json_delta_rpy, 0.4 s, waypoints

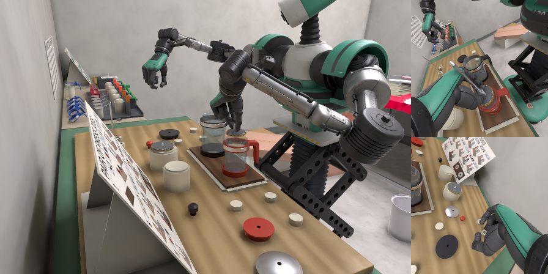R 512 -278 224, -1 0 -100, 77 64 0, 11, tips 17 28 106, 17 66 108, 7 43 74, -10 40 66, -22 39 60. L 389 115 190, -28 0 -96, 1 100 0, 8, tips 15 -36 124, 23 -58 125, 7 -60 125, -10 -43 56, -22 -42 51. Base. Camera 799 831 466, -38 -85 -36, -92 40 1

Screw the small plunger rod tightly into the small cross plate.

{"right": {"position": {"x": -0.2, "y": 0.0, "z": 0.2}, "index": {"index_x": -0.2, "index_y": 0.7, "index_z": -0.3}, "middle": {"middle_x": 0.0, "middle_y": 0.0, "middle_z": 0.1}, "ring": {"ring_x": -0.1, "ring_y": 0.0, "ring_z": 0.1}, "little": {"little_x": 0.2, "little_y": 0.0, "little_z": 0.0}}, "left": {"position": {"x": -1.8, "y": 0.3, "z": -11.3}, "grip": 0.00, "thumb": {"thumb_x": 3.0, "thumb_y": -17.0, "thumb_z": -6.0}, "index": {"index_x": -1.7, "index_y": 9.2, "index_z": -3.3}, "middle": {"middle_x": -0.6, "middle_y": 10.0, "middle_z": -4.9}, "ring": {"ring_x": -0.1, "ring_y": -0.2, "ring_z": -0.2}, "little": {"little_x": 0.5, "little_y": 0.2, "little_z": 0.3}}, "base": {"forward": 0.0, "left": 0.1, "turn_left": 0.0}}
